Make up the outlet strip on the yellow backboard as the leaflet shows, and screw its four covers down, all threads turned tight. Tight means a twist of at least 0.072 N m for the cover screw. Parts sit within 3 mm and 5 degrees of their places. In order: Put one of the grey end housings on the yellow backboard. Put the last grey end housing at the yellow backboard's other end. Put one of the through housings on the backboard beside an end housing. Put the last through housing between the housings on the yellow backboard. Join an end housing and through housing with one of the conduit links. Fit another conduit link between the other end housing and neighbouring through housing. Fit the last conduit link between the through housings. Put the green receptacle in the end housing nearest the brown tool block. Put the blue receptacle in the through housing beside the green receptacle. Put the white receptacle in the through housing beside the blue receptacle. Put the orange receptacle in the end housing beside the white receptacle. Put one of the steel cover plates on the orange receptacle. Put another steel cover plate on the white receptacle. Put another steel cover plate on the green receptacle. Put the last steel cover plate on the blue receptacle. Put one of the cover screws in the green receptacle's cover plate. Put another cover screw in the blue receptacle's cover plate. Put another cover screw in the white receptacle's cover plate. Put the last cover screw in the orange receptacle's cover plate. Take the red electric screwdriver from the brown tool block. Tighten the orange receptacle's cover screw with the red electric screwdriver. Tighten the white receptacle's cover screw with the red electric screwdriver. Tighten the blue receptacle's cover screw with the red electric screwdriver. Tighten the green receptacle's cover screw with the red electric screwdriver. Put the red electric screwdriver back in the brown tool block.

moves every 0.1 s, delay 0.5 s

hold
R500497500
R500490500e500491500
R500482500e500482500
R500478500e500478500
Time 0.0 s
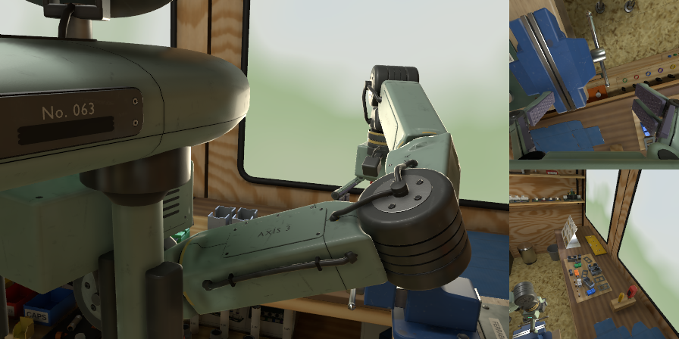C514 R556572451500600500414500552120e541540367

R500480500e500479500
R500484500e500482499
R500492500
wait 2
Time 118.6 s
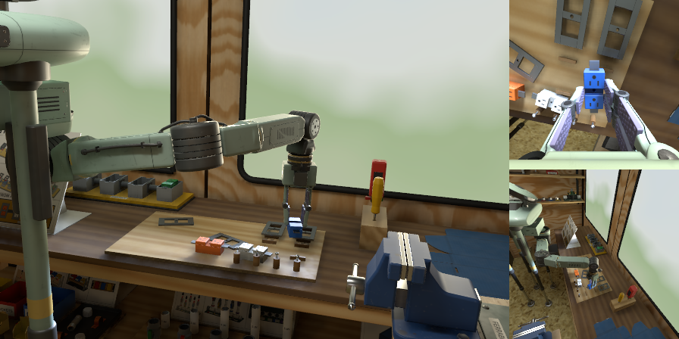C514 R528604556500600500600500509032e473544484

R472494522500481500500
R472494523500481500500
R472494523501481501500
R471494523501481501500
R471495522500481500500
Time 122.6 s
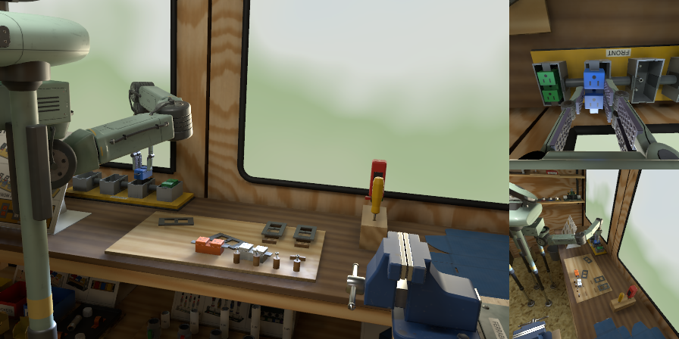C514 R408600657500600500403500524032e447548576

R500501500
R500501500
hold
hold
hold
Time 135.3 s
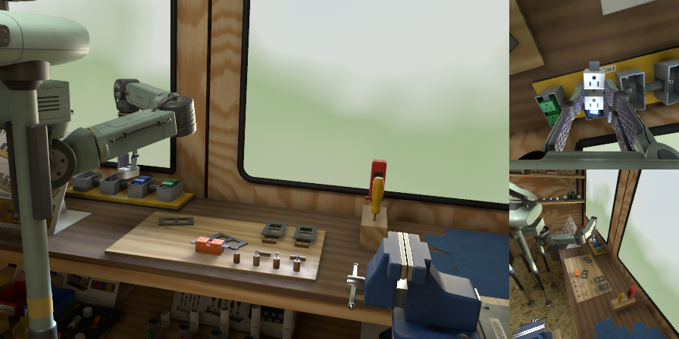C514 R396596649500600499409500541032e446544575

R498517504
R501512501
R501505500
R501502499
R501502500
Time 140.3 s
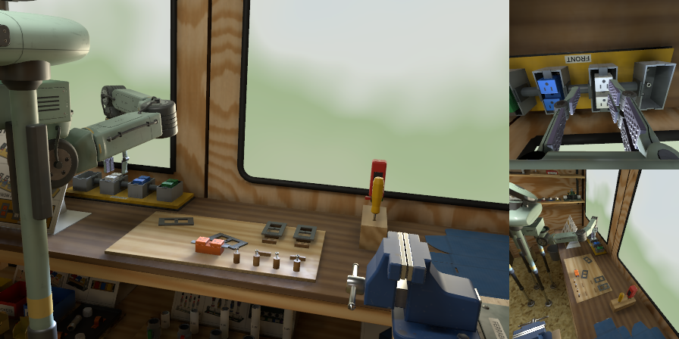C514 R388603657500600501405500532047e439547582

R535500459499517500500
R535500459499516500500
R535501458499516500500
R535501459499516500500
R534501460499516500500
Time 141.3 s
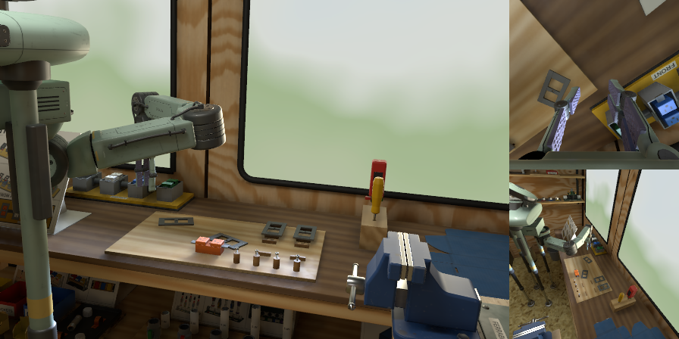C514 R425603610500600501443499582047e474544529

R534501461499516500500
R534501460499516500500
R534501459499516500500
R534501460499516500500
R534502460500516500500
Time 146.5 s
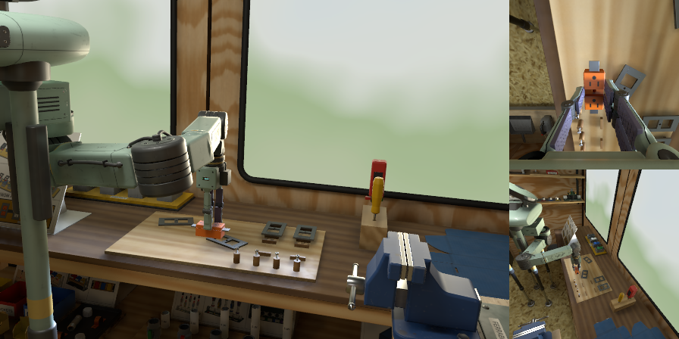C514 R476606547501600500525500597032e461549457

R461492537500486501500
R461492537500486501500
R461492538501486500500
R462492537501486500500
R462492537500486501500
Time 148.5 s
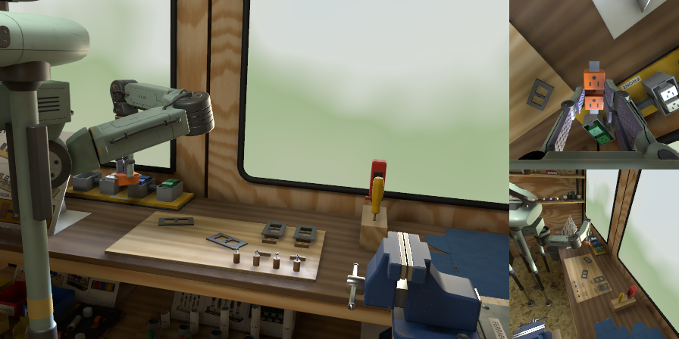C514 R400595625501600499431501572032e458539560

R462502538501486500500
R463503537501486500500
R463503536501487500500
R465504535501487500500
R472509528502489500500
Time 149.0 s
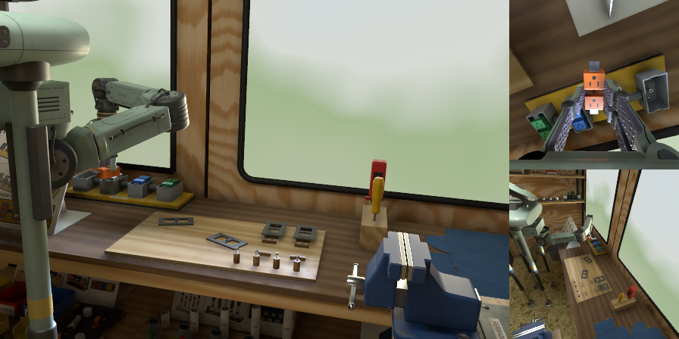C514 R380596646500600499414501551032e438542581

R482514520502493500500
R493517510501497501500
R499516504
R501511501
R501505500
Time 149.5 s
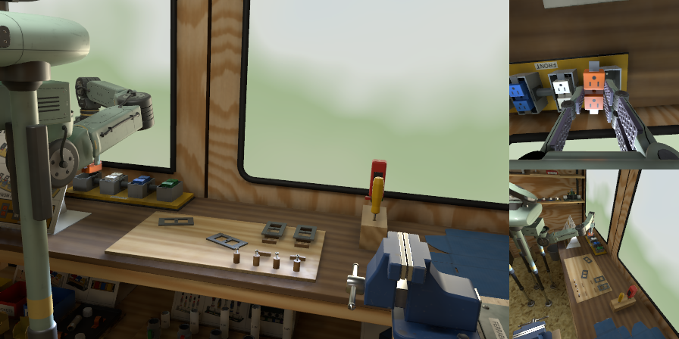C514 R360598665500600499404501528032e412546594

R500502500
R500502500
hold
R501501500
hold
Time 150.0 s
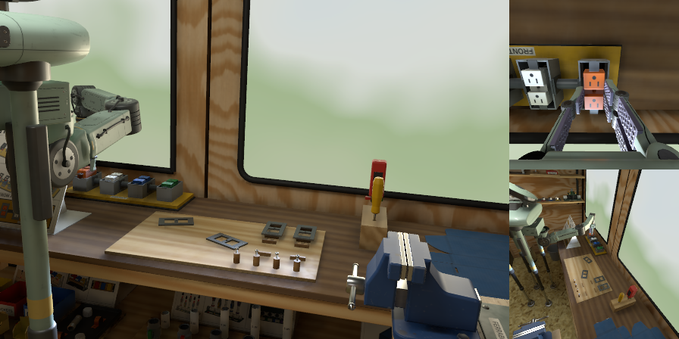C514 R357605669500600500403500524032e409549596

hold
hold
hold
hold
hold
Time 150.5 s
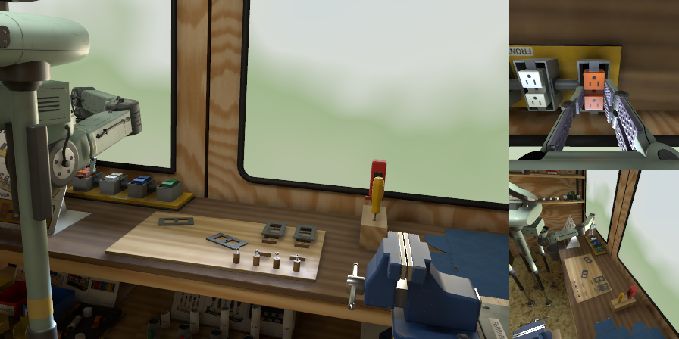C514 R357606669500600500403500524032e409550596

hold
hold
R500502500500500499500
R500504500
R499505500
R500505500
R500503500
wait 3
R500500500500500500512
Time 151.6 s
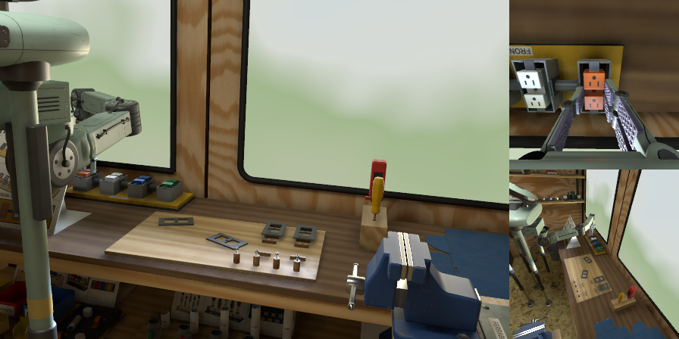C514 R357608669501600500403501524032e409551596

hold
hold
hold
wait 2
R500493500
R501486499500501500528
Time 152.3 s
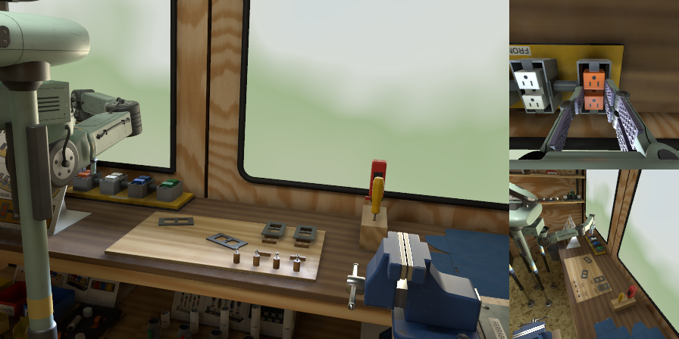C514 R357608669501600501403500524041e409551596

R507485494500503500500
R516490489500505500500
R528495481500509500500
R536499473500513500500
R541500469499515500500
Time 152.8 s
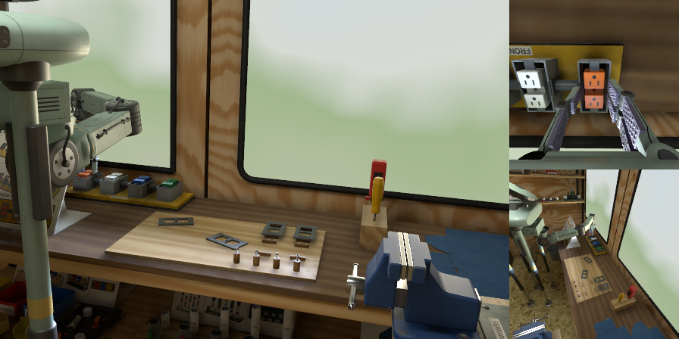C514 R357605669500600500403500524045e409549596

R542500469499515500500
R543500468499516500500
R542500468499516501500
R543501468499516500500
R543501468499516500500
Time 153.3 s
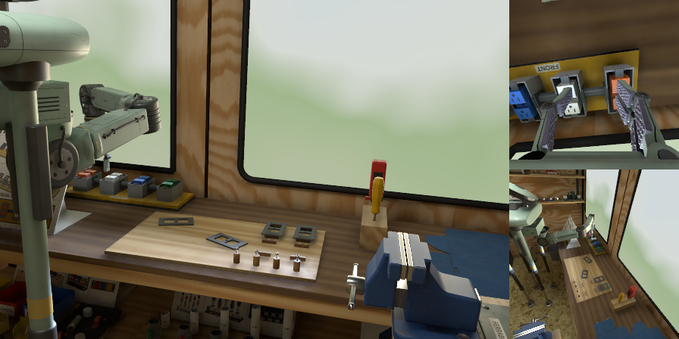C514 R372602657501600501409500542072e429546587

R542501469499515500500
R543502468499516500500
R543502468499516500500
R543502468499516500500
R542502469499515500500
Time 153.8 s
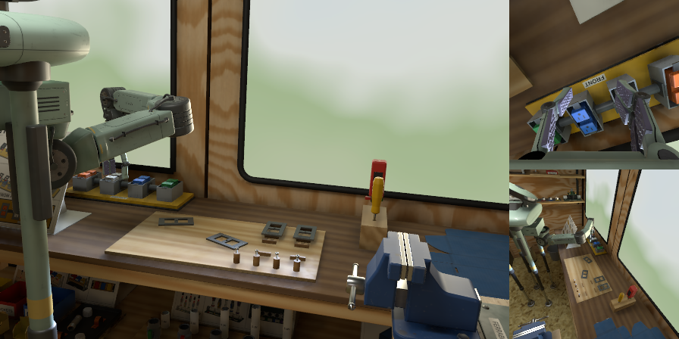C514 R395603640500600501425500567072e452544570

R543503468499516500500
R542503469499515500500
R542503470499515500500
R542504469500516500500
R540504470500515500500
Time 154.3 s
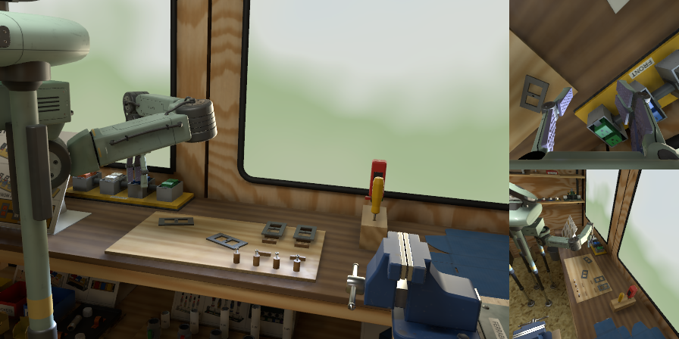C514 R417604621500600501448500585072e468543546

R534505475499512500500
R526507481499509500500
R514510489499505500500
R505512496
R500509500
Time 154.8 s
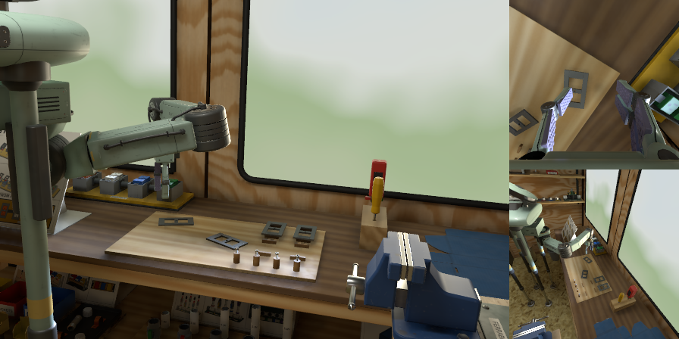C514 R439606604500600501475499597072e476543521

R500504501
R500502500
hold
R500501500
hold
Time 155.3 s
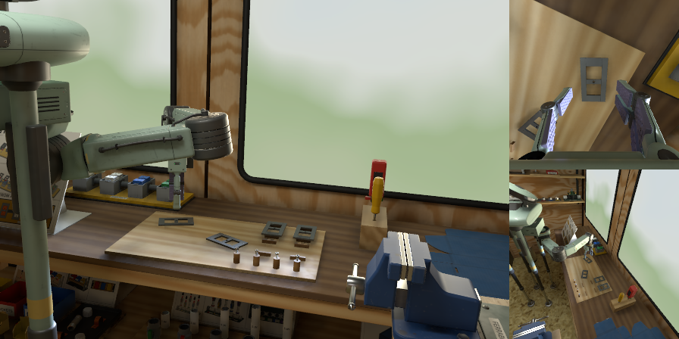C514 R447611598500600500483500599072e477546513

hold
R500507499500501499500
R500515499
R500521499501501500500
R500524500
R500520500
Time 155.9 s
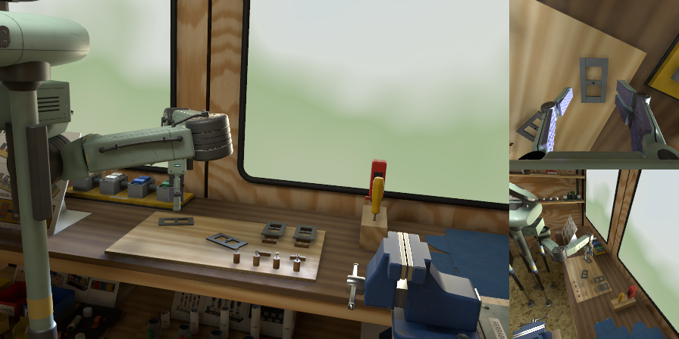C514 R447611598500600500483500599072e477546513

R500514500
R499507500
hold
hold
R500500500500500500476
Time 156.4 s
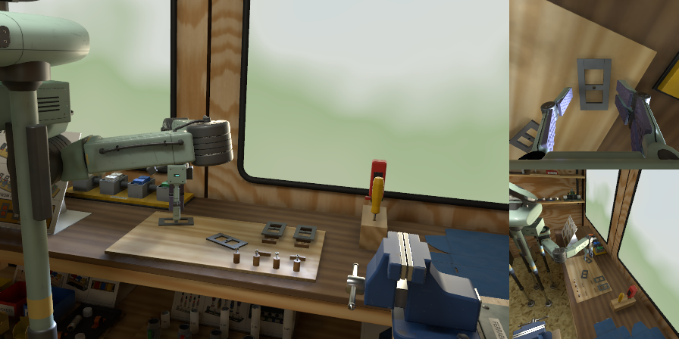C514 R447621598500600500485500599072e477551513

hold
hold
hold
hold
hold
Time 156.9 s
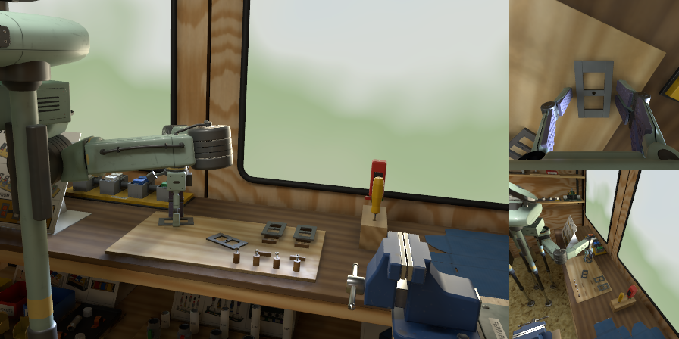C514 R446623598500600501485499599072e478552514

hold
hold
hold
hold
R501494500
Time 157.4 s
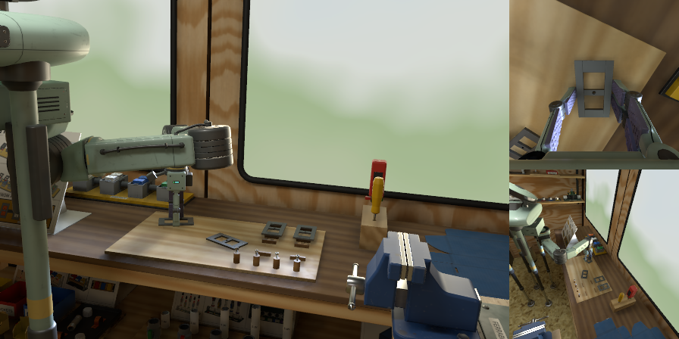C514 R446623598500600501485500599057e478551514

R501486500
R500477500
R499471500
R500477500
R500486500
R500493500
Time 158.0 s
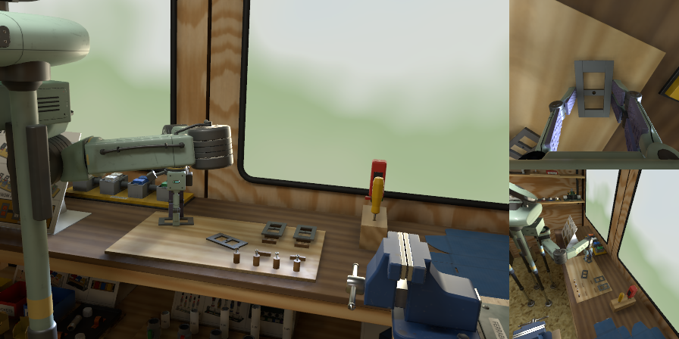C514 R447622598500600501485499599057e477550513

hold
hold
hold
R494498505500498500500
R486496511500495500500
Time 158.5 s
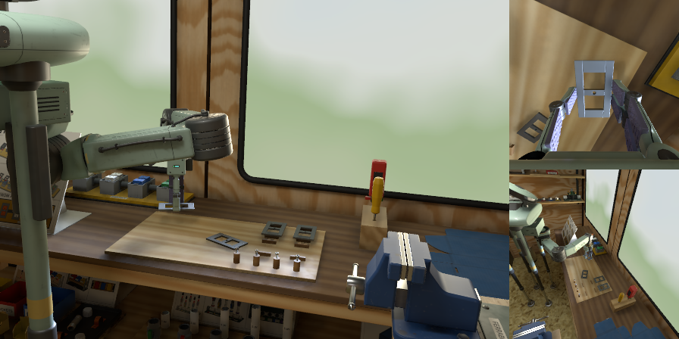C514 R446611598500600501485499599057e477545513

R474494520500490499500
R465492526500487500500
R460490530500485500500
R458490531500484500500
R457491532500484500500
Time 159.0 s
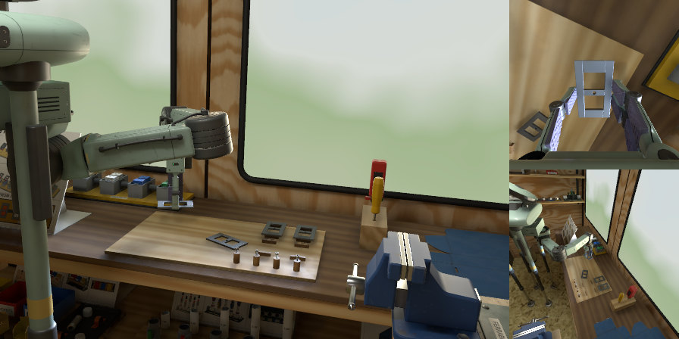C514 R444610600500600501481499598057e476545516

R457491533500484500500
R457492532501485500500
R457493532501485501500
R457494532500484501500
R458495531500484500500
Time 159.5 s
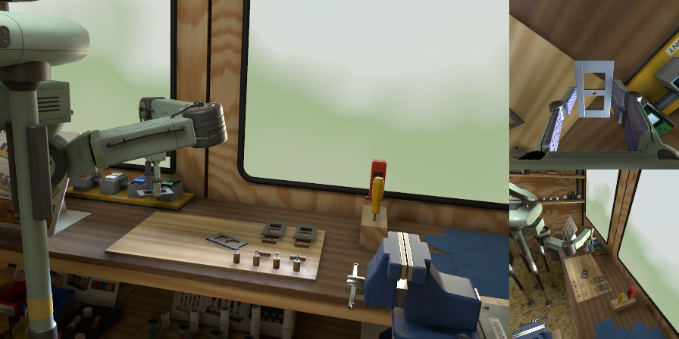C514 R423605617501600500455501589057e470542540

R458495532501484500500
R456496533501484500500
R457498532501485500500
R456498532501484500500
R458498532501484500500
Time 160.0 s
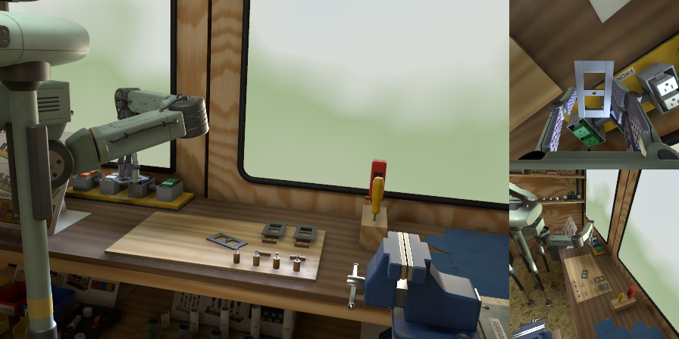C514 R400601635500600499431501572057e456542565

R458499532501484500500
R459500532501485501500
R460501530501486501500
R467504525501488500500
R478507518502491500500
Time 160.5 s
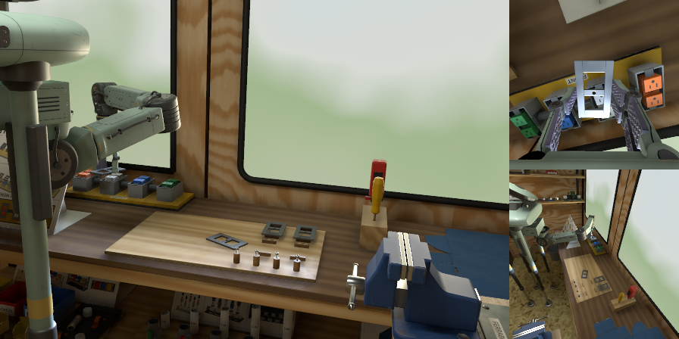C514 R379600652501600499414501550057e439543581

R489510511
R497511504501499500500
R500509501
R501505500
R501502500
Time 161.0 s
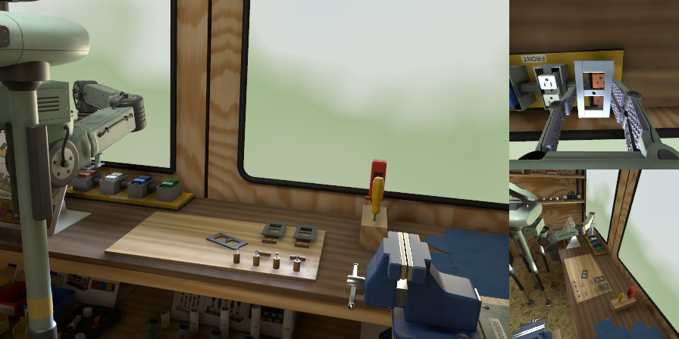C514 R358601668500600499403500525057e410547595

hold
hold
R500500500
hold
hold
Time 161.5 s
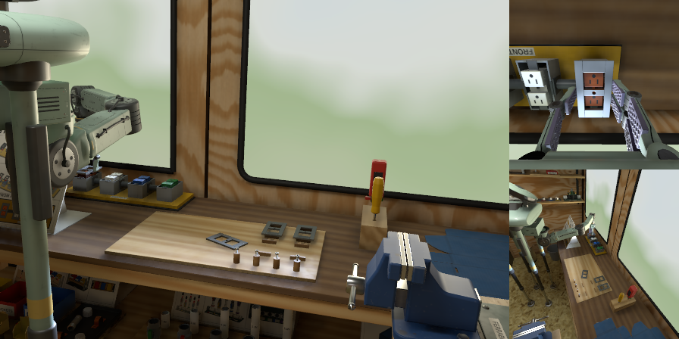C514 R357605669500600500403500524057e409549596

hold
hold
R500502500
R500504500
R500506500
R500506500
R500506500
R500505500
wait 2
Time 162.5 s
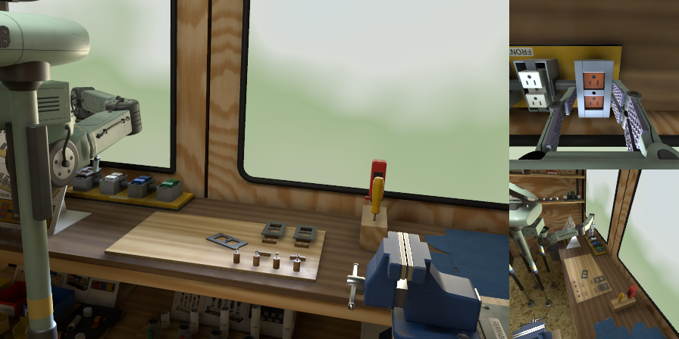C514 R357607669500600500403500524057e409550596

R500501500499500500500
hold
R500501500499500500512
hold
R500501500500500500500
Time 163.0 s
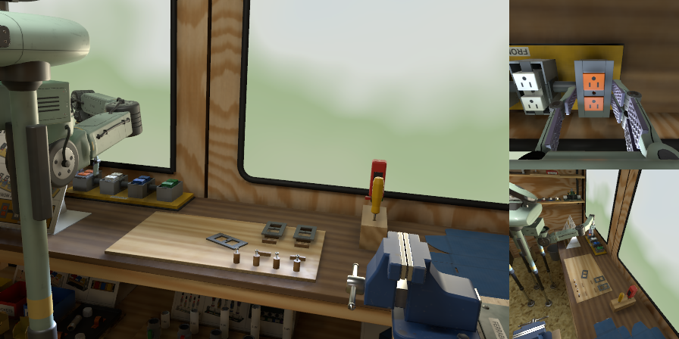C514 R357609669500600501403500524057e409551596

hold
hold
hold
R500492500
R502485498500501500503
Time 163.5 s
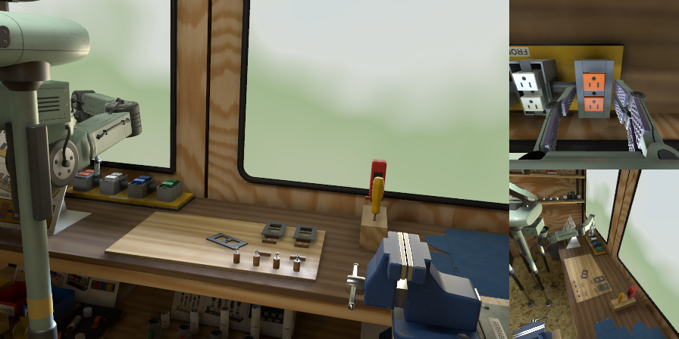C514 R357609669500600500403500524068e409551596

R508485493500503500500
R517490488500507500500
R528494479500512500500
R537496472500516500500
R542497468499518500500
R543498467499519500500
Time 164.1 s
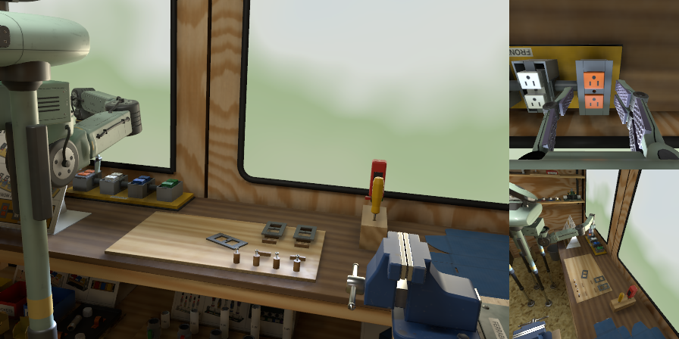C514 R357605669500600500403500525072e411548595

R543498467499519500500
R544497467499519500500
R544497467499519500500
R543498467499518500500
R543498467499519500500
